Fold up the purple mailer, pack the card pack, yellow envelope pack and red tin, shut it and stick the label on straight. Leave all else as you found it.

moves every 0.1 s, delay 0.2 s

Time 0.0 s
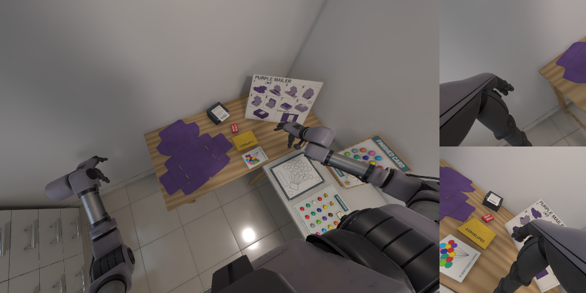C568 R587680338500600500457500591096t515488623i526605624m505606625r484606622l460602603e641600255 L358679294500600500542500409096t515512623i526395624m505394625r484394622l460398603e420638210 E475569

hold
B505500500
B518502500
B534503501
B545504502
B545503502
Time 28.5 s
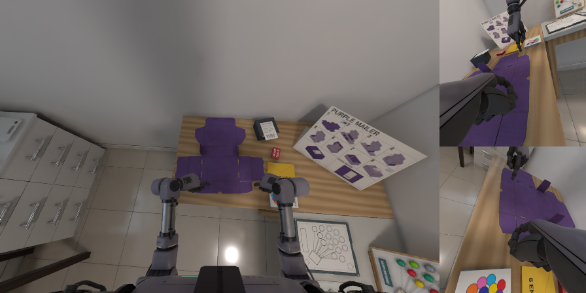C568 R563702273524596486418528550000t533578595i526610621m505540564r489537559l473536554e562649191 L471708274514598486412506453000t533422595i526390621m505459564r489462559l473464554e453650194 E500569

R496509500 L499511500
R495504500501500501500 L499510499
R498506500500500508500 L501509500
R500510499500500515500i500502499 L501508499i500504502
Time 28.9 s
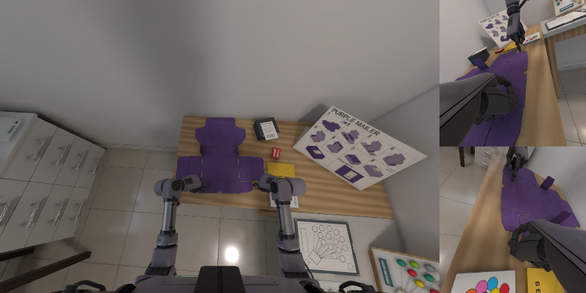C568 R562707273523596486417527549000t533578595i526609622m505540564r489537559l473536554e562650192 L471713274516598487412508454000t533422595i527386619m505459564r489462559l473464554e452650195 E500569

R503512498499500518500i500503499
R502513498499500519500i500504498
R501513498499499520500i501506498 Li499506503
R500512497499499519500
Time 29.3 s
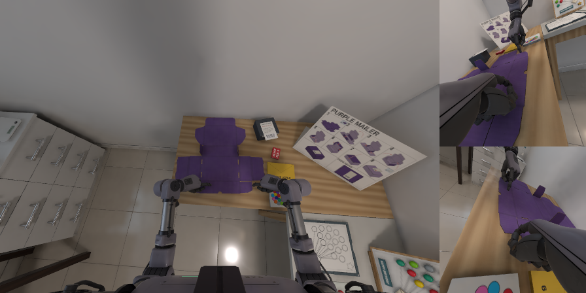C568 R562710274501599487413508549000t533578595i526604623m505540564r489537559l473536554e575648192 L471714274517598488412510454000t533422595i527385619m505459564r489462559l473464554e450650195 E500569

R498510497499500519500i501509497 Li499507503
R496508497499500519500 Li499508503
R494503498500499518500 Li499509504
R492498499500499515500i501512496 Li499509504
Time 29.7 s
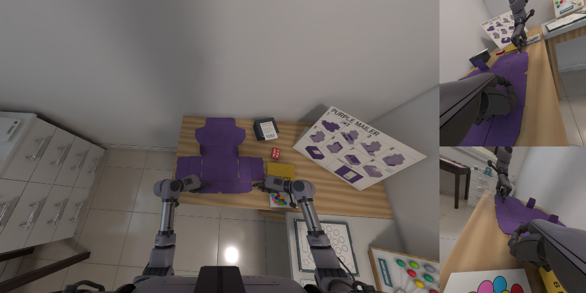C568 R561714273469594487416479550000t533578595i526603623m505540564r489537559l473536554e591643197 L471713274518598488412511454000t533422595i527387620m505459564r489462559l473464554e449650194 E500569

R489492499500499510500 Li499510503
R485487499i502518494 Li499508503
R479485498i502520493 Li499508503
R478485499i501510495 Li499510503
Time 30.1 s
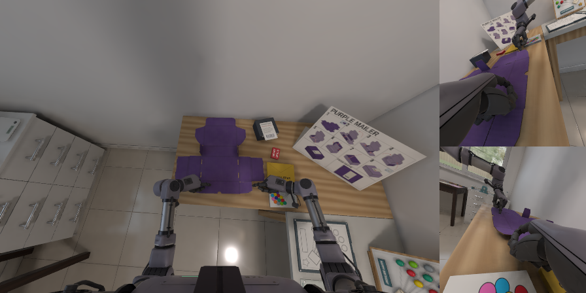C568 R559712273456589487419467549000t533578595i526605623m505540564r489537559l473536554e593643199 L471713275518598488412511453000t533422595i527389621m505459564r489462559l473464554e449650194 E500569

R479488501i501506497
R478492501 Li499512504
R475495500i500502498 Li499512504
R475499499i500498501 Li499513504
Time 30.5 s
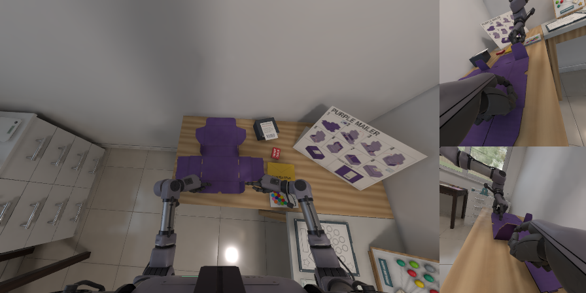C568 R549707273456589487419467549000t533578595i528620617m505540564r489537559l473536554e589644196 L471713274518598488412510454000t533422595i527387620m505459564r489462559l473464554e450650195 E500569

R475504500500500499500i500498501 Li499513505
R476508500500500498500i500496502 Li499514505
R479511500500500496500
R483514500500500495500i500496501 Li498515505
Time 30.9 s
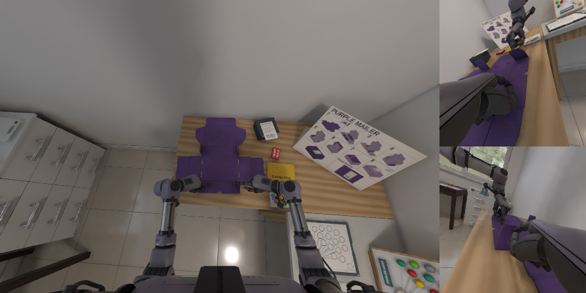C568 R537707274457589487419468549000t533578595i527618618m505540564r489537559l473536554e575648194 L471713274518598488412510454000t533422595i527387620m505459564r489462559l473464554e450650195 E500569

R488515500500500495500i500496501 Li498516505
R492514499500500496500i500495501 L500507498
R496509499500500497500 L499504498i498516505
Ri500496501 L497497498i498517505
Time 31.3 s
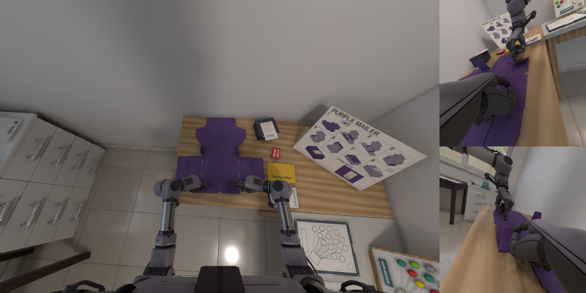C568 R532713274462592487417473549000t533578595i527614619m505540564r489537559l473536554e566650195 L471713275518598488412511454000t533422595i527388621m505459564r489462559l473464554e450650195 E500569

Ri500498501 L487484498
L475472498498499505500
Ri500497502 L465473499499500509500i500497499
L460482500499500514500i501488497
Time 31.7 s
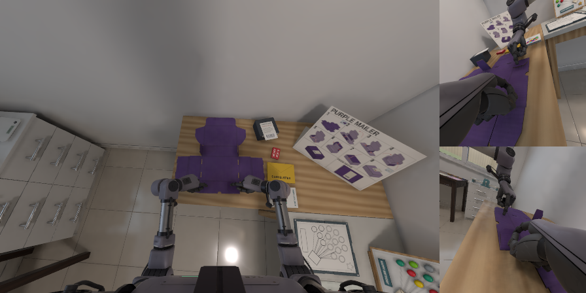C568 R531714274464592487417474549000t533578595i527612619m505540564r489537559l473536554e563650195 L468708274515598487412507453000t533422595i525403625m505459564r489462559l473464554e449650194 E500569

Ri500496502 L459489500499500516500i501488496
Ri499494503 L460491500500500517500i501492497
L461492500500500518500
L465494500500500517500
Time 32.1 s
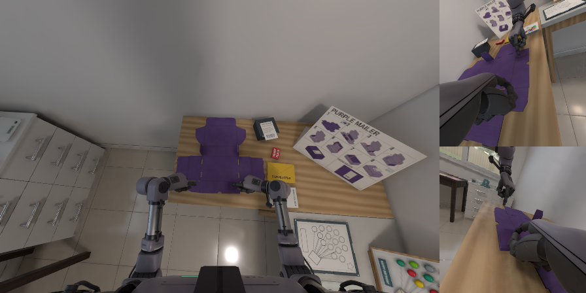C568 R531714274464592487417474549000t533578595i527611621m505540564r489537559l473536554e563650195 L450701274496599486412489453000t533422595i526392622m505459564r489462559l473464554e440650193 E500569

L478496500500500511500
L491499500
R501502499i500496501
hold
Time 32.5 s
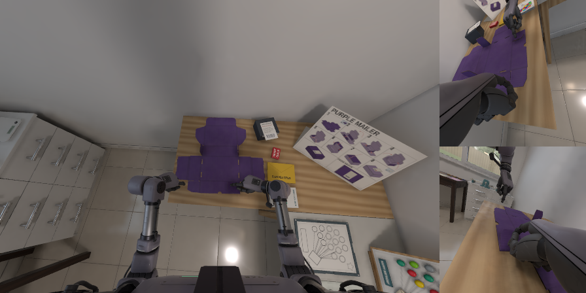C568 R531714274463592487417474549000t533578595i526610622m505540564r489537559l473536554e564650195 L437698274477596486416473452000t533422595i526390621m505459564r489462559l473464554e436650193 E500569

hold
hold
L501501499
hold
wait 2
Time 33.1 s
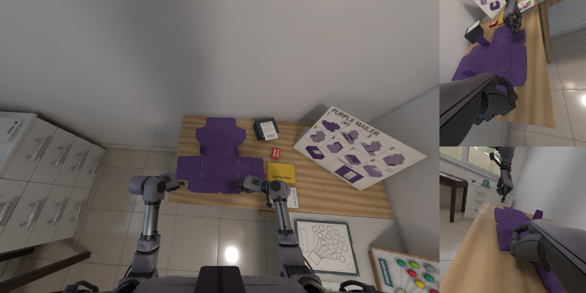C568 R531714274463592487417474549000t533578595i526610621m505540564r489537559l473536554e564650195 L437699274476596486416473453000t533422595i526390621m505459564r489462559l473464554e437650193 E500569

R500504499 L500511501500501500500
R501507499 L500521502
R501509499 L501521502500501500500
R501511500i499493503 L501514501
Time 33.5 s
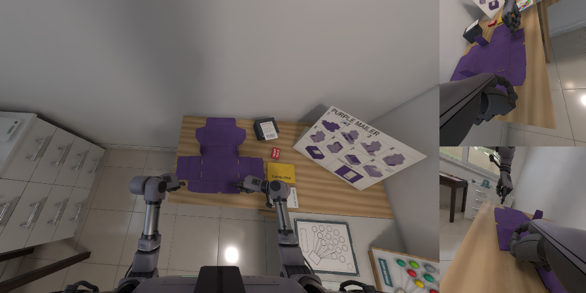C568 R531714274463592487417473549000t533578595i527611621m505540564r489537559l473536554e564650195 L437702274476596486416473453000t533422595i526390621m505459564r489462559l473464554e437650193 E500569

R500511500 L502508500
Ri499490504 L504504500501500499500
L502507500500500493500i500499500
Ri499488505 L500511499499500486500i500498500
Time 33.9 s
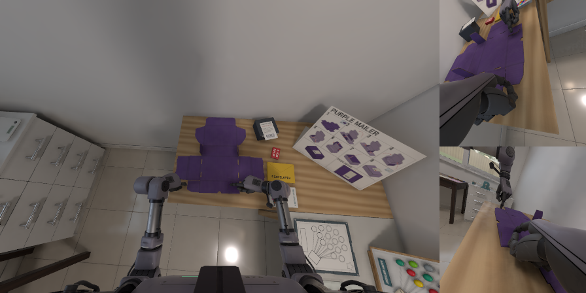C568 R532716274461591488417471548000t533578595i527616619m505540564r489537559l473536554e565650196 L438707275477596487415473454000t533422595i526392622m505459564r489462559l473464554e438650194 E500569

Ri499487505 L497513498499500482500i500496499
R499508499i499486505 L497514498498500481500i501494498
Ri499485505 L499514498498500481500
R500508499i498484505 L500513497498500481500i501492498
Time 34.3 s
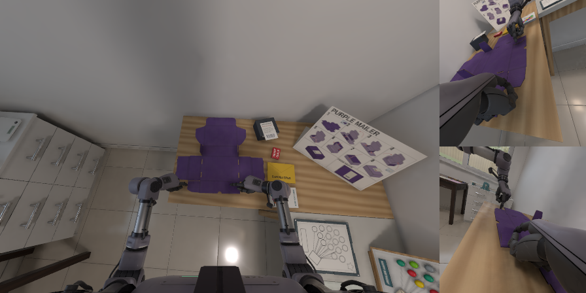C568 R532716274460591488418470548000t533578595i527616619m505540564r489537559l473536554e566650196 L439710275499599487411493454000t533422595i526396623m505459564r489462559l473464554e426648194 E500569

L502511497499500482500i501491497
L505508498499500482500i501491497
Ri498482506 L507504498499500483500
L509499498499501485500
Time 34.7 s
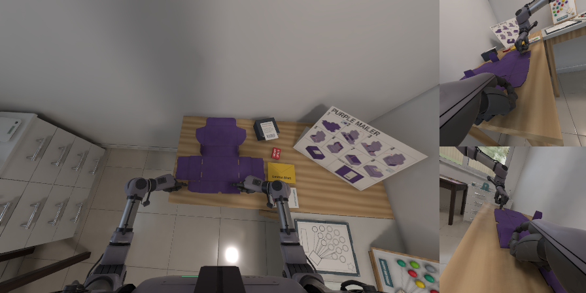C568 R531716274460591488418469548000t533578595i527614619m505540564r489537559l473536554e566650196 L439714275527595486413518454000t533422595i526396623m505459564r489462559l473464554e412644198 E500569

Ri498481506 L512492498499501491500i501487496
Ri498483506 L515487499500501496500i502485495
R501506498i498482506 L521485498i502482494
R500503497i498482506 L527486498i502479492
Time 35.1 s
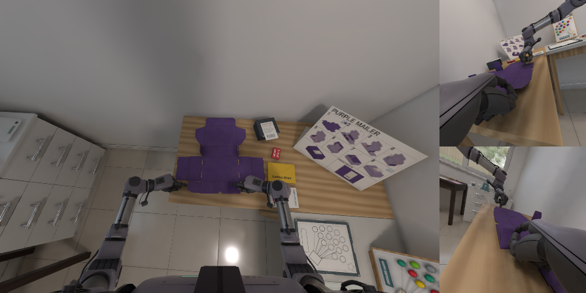C568 R531716274459591489418469548000t533578595i527613620m505540564r489537559l473536554e566650196 L442712275543589485418532453000t533422595i525402625m505459564r489462559l473464554e408643202 E500569

R499503496i498484505 L531489498i502477492
R498504495i499487503 L532494497i503475491
Ri499490502 L534500496i502478491
R500507495i499493502 L533505497i502486492
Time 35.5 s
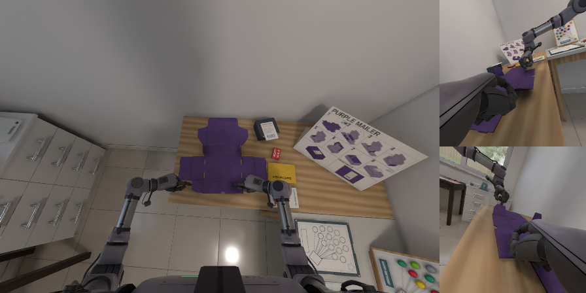C568 R531713275460591489418470549000t533578595i526604624m505540564r489537559l473536554e567650195 L450705275545588486418534454000t533422595i526394623m505459564r489462559l473464554e410644198 E500569

Ri499491503 L528508498499500504500i501495497
Ri499491503 L525509499499500504500i500497498
Ri499490502 L521511499499500505500i500501501
Ri499491502 L517513499500500505500i500503502
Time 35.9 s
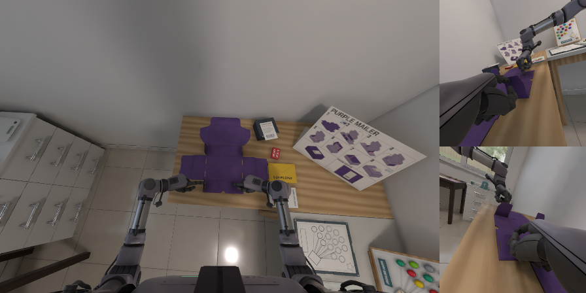C568 R531713274461591488418471549000t533578595i526605624m505540564r489537559l473536554e565650195 L464708274543589486417532454000t533422595i528371612m505459564r489462559l473464554e426649196 E500569

L511514498500500505500i500504503
R500504496i499493502 L507515498500500505500i499507504
R505490495498500495500i499494501 L503513499i499507504
R513475495499500493500i500494501 L501509499i499509504
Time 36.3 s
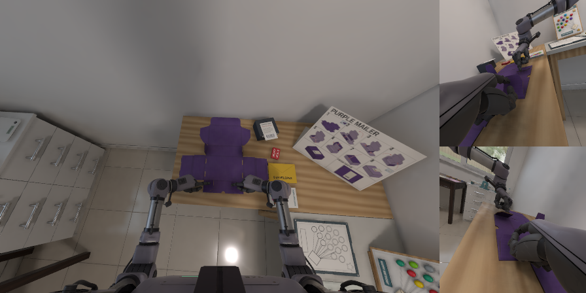C568 R531713274461592488418472549000t533578595i526605623m505540564r489537559l473536554e565650195 L469713274538592485416527453000t533422595i528374613m505459564r489462559l473464554e434650197 E500569

R523468498499500491500i500503499 L501504499i499509504
R530469500499500488500i501509498 L501498500500500501500i499511505
R536475500500500486500i501509497 L499485500500500504500i499512505
R538483499500500485500 L497473499500500506500i499511504
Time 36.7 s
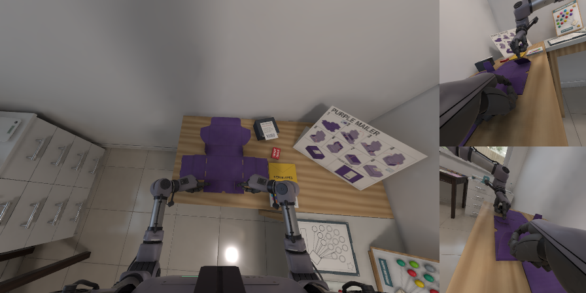C568 R539703273471595487415481550000t533578595i526602624m505540564r489537559l473536554e569649191 L470716274536592486415526453000t533422595i527382617m505459564r489462559l473464554e437651198 E500569

R535490504499502485500i500503499 L498467499500500507500i499507502
R530495511498505485500 L499467501500500507500i500505501
R528498515498507486500 L499469510500500507500i500498500
R529500516498507487500 L501473521500501507500i500496499
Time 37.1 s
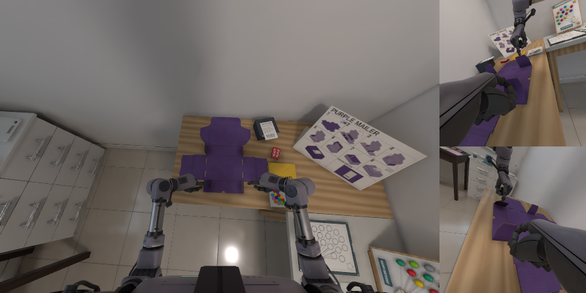C569 R555696274492599487415500552000t533578595i526610621m505540564r489537559l473536554e578646190 L469704274528595486413519453000t533422595i526395622m505459564r489462559l473464554e439650194 E500569

R532502519499508487500 L505484535500501507500i501495499
R534504522499509488500 L507498544500500507500
R535506524498511489500 L507516538500500505500
R533506522499510490500 L506528524500500503500
